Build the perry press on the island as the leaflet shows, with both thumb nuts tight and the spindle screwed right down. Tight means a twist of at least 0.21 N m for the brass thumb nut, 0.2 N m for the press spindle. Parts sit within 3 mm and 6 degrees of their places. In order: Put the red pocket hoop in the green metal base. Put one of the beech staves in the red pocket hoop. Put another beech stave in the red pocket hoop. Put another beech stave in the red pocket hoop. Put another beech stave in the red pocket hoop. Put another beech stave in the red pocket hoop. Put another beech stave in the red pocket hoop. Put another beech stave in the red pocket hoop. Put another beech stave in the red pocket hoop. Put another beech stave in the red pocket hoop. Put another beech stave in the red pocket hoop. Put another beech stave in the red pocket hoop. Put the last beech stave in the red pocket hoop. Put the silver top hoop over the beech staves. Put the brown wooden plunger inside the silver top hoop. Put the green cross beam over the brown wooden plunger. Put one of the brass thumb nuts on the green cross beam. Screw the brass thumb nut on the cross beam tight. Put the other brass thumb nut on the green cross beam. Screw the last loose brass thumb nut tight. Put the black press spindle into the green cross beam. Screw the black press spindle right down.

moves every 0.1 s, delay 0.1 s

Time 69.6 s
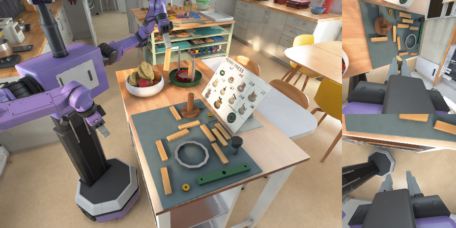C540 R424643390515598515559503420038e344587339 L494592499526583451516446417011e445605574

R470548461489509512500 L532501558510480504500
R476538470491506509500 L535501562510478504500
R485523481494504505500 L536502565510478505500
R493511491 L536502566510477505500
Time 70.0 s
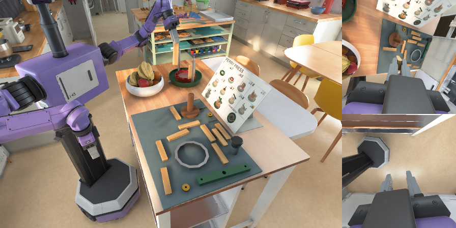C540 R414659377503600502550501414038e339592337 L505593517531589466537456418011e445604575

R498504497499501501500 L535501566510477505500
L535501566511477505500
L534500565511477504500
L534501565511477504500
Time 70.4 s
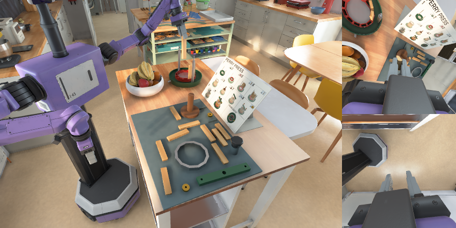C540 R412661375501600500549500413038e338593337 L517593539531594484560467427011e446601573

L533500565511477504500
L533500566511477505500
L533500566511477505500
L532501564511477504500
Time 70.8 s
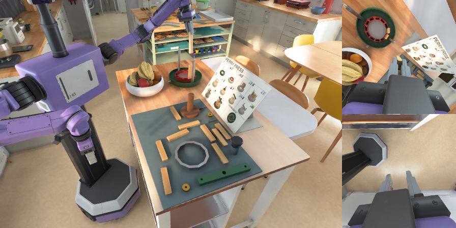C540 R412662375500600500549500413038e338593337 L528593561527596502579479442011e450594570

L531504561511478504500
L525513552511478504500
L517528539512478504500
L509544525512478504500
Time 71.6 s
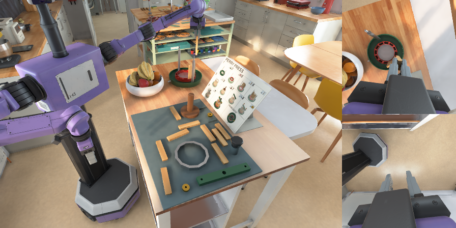C540 R412662375500600500549500413038e338593337 L541612588507594534599498486011e459590559

L499569500
R499500499 L499564499
L499557500
L499543500
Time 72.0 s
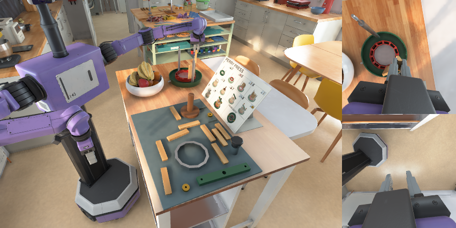C540 R412662375500600500549500413038e338593337 L541635588502592538600500494011e457598564

L499527500
L500513499
L500504499
hold
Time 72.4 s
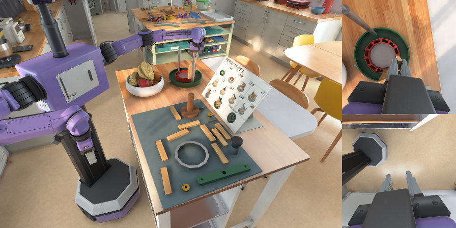C540 R412661375500600500549500413038e338593337 L540647588502593538600500494011e455600566

R500500500
hold
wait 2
L500502499500499500500
L500505499
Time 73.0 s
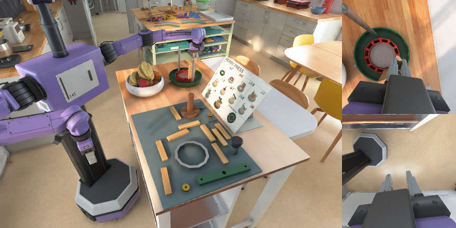C540 R412662375500600500549500413038e338593337 L540647588502593537600500494011e455601566

L500511499
L500515500
L500517500
L500516500500500499500
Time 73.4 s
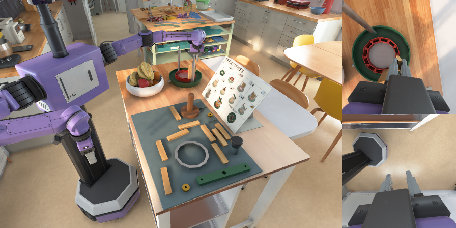C540 R412662374500600500549500413038e338593337 L540651588502593537600500495011e456601566

L500512500
L500508500
hold
hold
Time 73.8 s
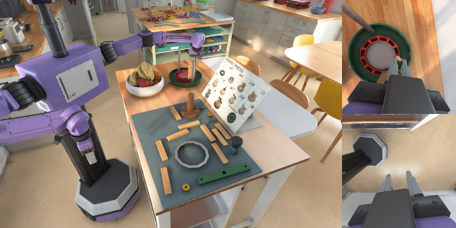C540 R412662375500600500549500413038e338593337 L540655588502593537600500495011e455602566

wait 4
L501500501
hold
hold
hold
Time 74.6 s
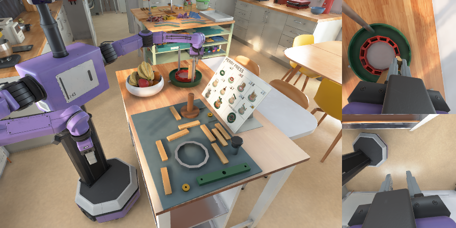C540 R412662374500600500549500413038e338593337 L541655588502593537600500495011e456602566

L500500500501500500514
L500500500501500500509
hold
hold
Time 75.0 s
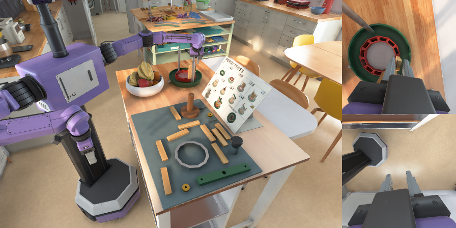C540 R412662375500600500549500413038e338593337 L541655588502593538600500495020e456602566

hold
L500498500
L500494500
L500481499
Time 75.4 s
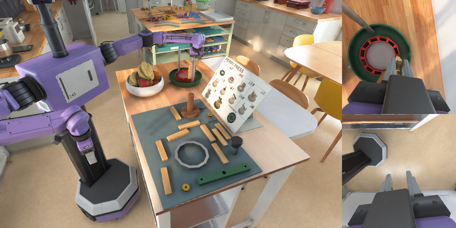C540 R412662374500600500549500413038e338593337 L541655588502592538600500495020e456602566

L499467497499501500500
L496451489497504500500
L491442480495508500500
L487438470493513500500
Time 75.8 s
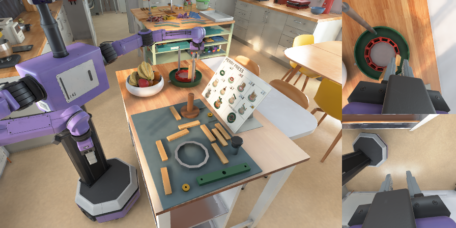C540 R412662375500600500549500413038e338593337 L540641585504593535600499491020e454600567

L483441463492517500500
L482451457491520500500
L480462453490521500500
L479478451489521500500
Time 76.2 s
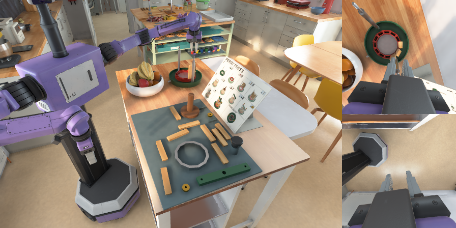C540 R412662374500600500549500413038e338593337 L535625574510596526596497473020e451600569

L478489450489522500500
L478498449488522501500
L478500449488522501500
L478501448488522501500
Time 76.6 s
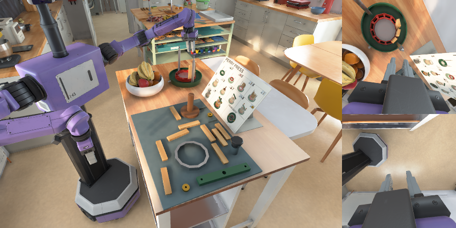C540 R412662375500600500549500413038e338593337 L528621557516598511587492451020e447603573

L477501449488522500500
L476501448488522500500
L476500449488522500500
L476500449488523501500
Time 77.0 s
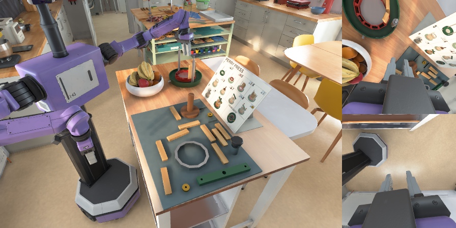C540 R412662374500600500549500413038e338593337 L520621540517598494572484432020e445607575

L476500449488523501500
L476500448488523501500
L476500448488522500500
L475500449488522500500
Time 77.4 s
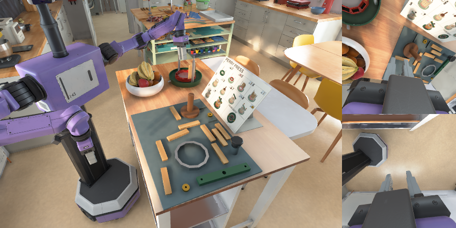C540 R412662375500600500549500413038e338593337 L512620523513597478552474419020e444608575

L475500449488522500500
L475499449488522500500
L475499449488523500500
L474499449488523500500
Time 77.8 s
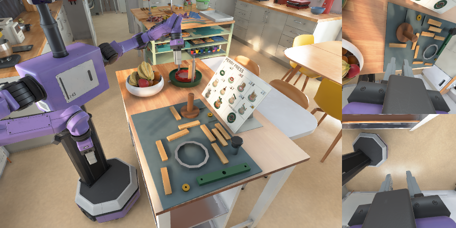C540 R412662375500600500549500413038e338593337 L504620507506593463530463412020e444608575

L474499450488523500500
L474499450488522500500
L474499450488522500500
L474499450488522500500
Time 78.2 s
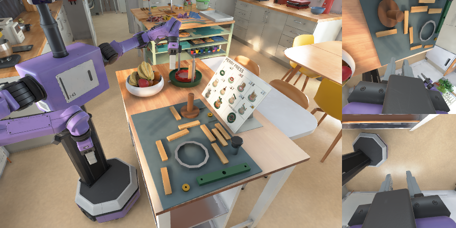C540 R412662375500600500549500413038e338593337 L495620488493586450504450413020e447605573

L474499451488522500500
L474499451488522500500
L473498451488522500500
L473498452488522500500e518484482
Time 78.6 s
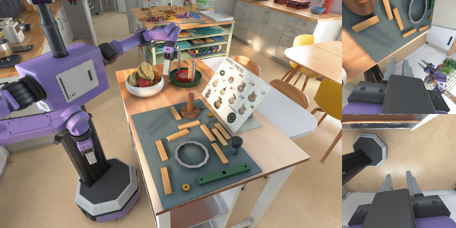C540 R412662374500600500549500413038e338593337 L487619474482580444485441421020e450600571

L474499453488522500500e519486480
L477499459489519501500
L482499466491515501500
L488499478494510500500
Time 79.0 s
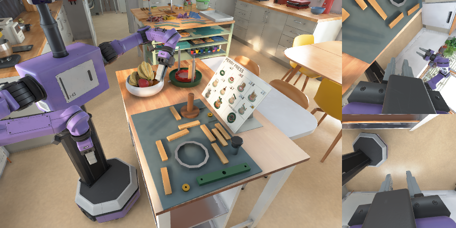C540 R412662374500600500549500413038e338593337 L479619459467573440468432434020e456595564

hold
L497500496498502500500
hold
hold
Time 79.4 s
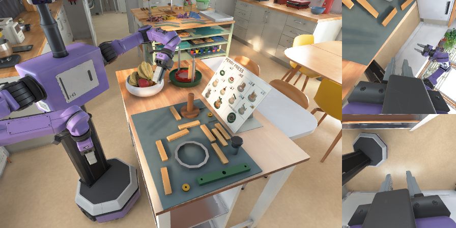C540 R412662374500600500549500413038e338593337 L477619455463571440463429439020e458593561

hold
hold
B500500504
B500500510
B500500519
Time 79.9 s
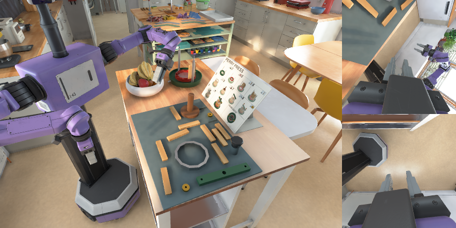C540 R413662375500600500550500413038e339593337 L477619456464571439464429439020e457593562

B500500527
R501500501 L501500502 B500500535
B500500542
B500500548
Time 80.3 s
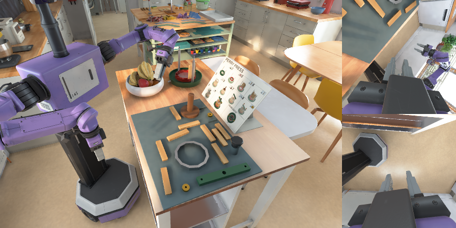C540 R420662380500600500556500417038e347593336 L478619465469571437469429436020e451593568

B500500555
B500500561
R500499501 B500500567
B501500571
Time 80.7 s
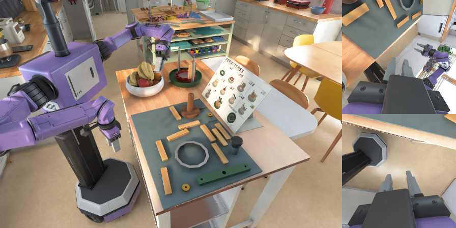C540 R434662391500600500569500428038e368593336 L477619485479571432480429432020e435593582

L499500501 B501500576
B501500580
B500500583
R500500501 B500500585
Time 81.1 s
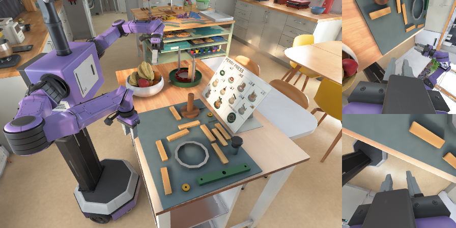C540 R450662410500600500583500444038e397593342 L471619511495571429495429430020e409593596

B500500587
B501500589
B501500589
B501500589
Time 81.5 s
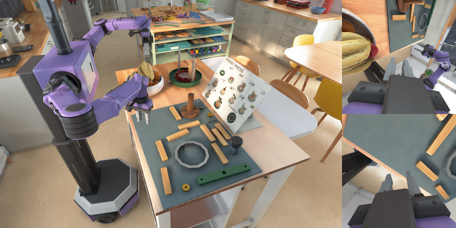C540 R462661435500600500594500467038e427593356 L457619538512571430513429431020e377593605

B500500588
B500500586
B500500583
B501500579
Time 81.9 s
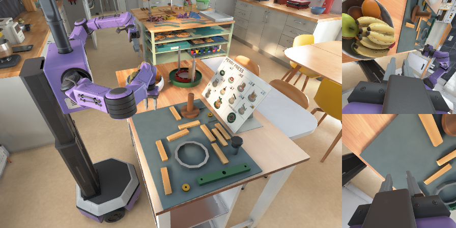C540 R467662462500600500600500491038e454593377 L437619561529571436530429436020e342593605

R500500499 B501500576
B501499571
B500499566
B500499560
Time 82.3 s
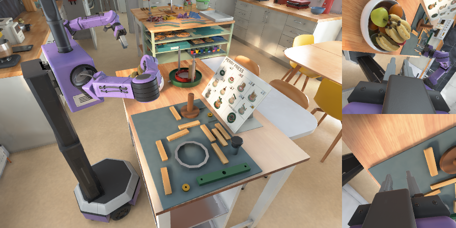C540 R467662486500600500599500513038e472593400 L416619576542571443543429444020e313593599

B500499555
R500500499 B501499548
R501500499 B501499541
L502500500 B500499533
